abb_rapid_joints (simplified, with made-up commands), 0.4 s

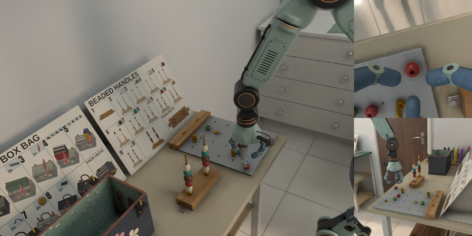R joints -9 27 120 -3 26 -20, 388 67 854, -2 0 -100, 85 53 -1, 32, tips 0 -24 133, 21 12 133, -21 12 133. Torso joints 270. Base. Camera 232 906 1610, 35 -75 -56, -93 -36 -10
MoveAbsJ [-9.2,26.5,120.4,-2.8,26.1,-20.5], v10, fine, tool0;
g_MoveTo 32.1;
Set_thumb [0.0,-23.8,132.5];
Set_index [21.1,12.4,132.7];
Set_middle [-20.7,11.9,132.5];
Set_torso [270.5];
Set_base [0.0,0.0,0.0];

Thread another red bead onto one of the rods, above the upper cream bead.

MoveAbsJ [-8.9,29.4,120.0,-3.0,23.6,-20.5], v60, fine, tool0;
g_MoveTo 32.4;
Set_thumb [0.0,-23.7,132.5];
Set_index [21.2,12.4,132.6];
Set_middle [-21.1,11.5,132.6];
